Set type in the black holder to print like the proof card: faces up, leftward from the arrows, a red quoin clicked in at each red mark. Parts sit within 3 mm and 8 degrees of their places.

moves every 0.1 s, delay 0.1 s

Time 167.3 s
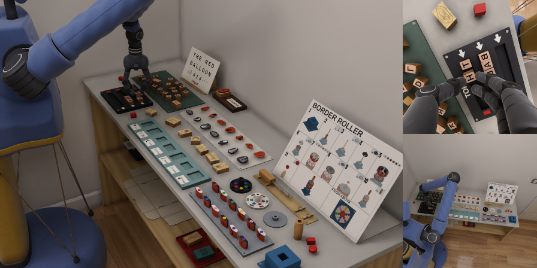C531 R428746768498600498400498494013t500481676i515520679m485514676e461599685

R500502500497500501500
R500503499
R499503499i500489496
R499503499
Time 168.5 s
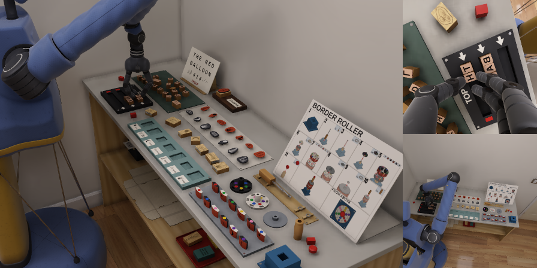C531 R429749766497600495400497494017t500479676i515522679m485515676e462601686

Ri500501500m500504501
Rt500499500m500504501
Rt500499500i500499499m500504501
Rm500503501
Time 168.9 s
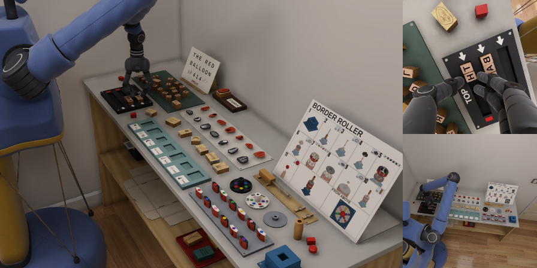C531 R429749766497600495400497494023t500476676i515523678m485521677e462601686

hold
Rm500502501
hold
R498497501
R498493501
R499488500
R499485500
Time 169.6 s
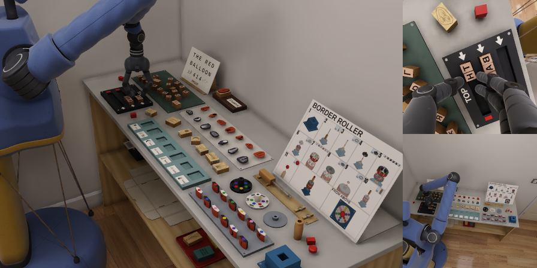C531 R428748766497600495400497494024t500476676i515523678m485523678e462600686

R502486500500499500500t500497500i500503500m500503500e495490494
R506489499500497500500e497491493
R515492495501494499500
R527494490501490499500m500501500
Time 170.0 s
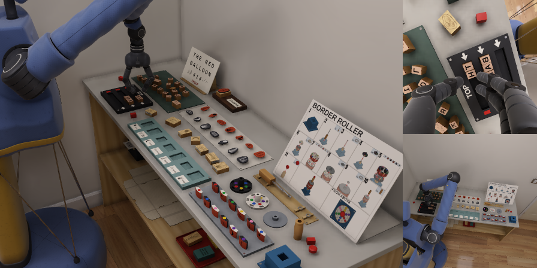C531 R430742766497600495400497491029t500474676i515525678m485525678e460595681

R538496486501486500500
R546498484502483500500e505499471
R550500483502482499500e504499471
R551500482502482499500e504500473
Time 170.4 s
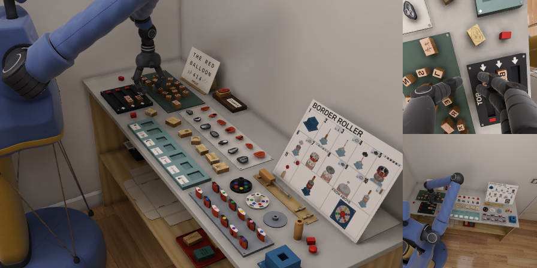C531 R448742759498600497405497470030t500473676i515526678m485526678e462594670

R548502483502483499500
R544505485502484498500
R534507488501487498500e514518481
R523507492500491499500e516522485
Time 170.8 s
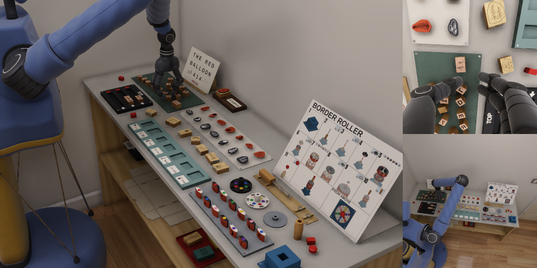C531 R468743752499600500414500448030t500473676i515526678m485526678e465597660

R513506496500495499500
R504504499
hold
hold
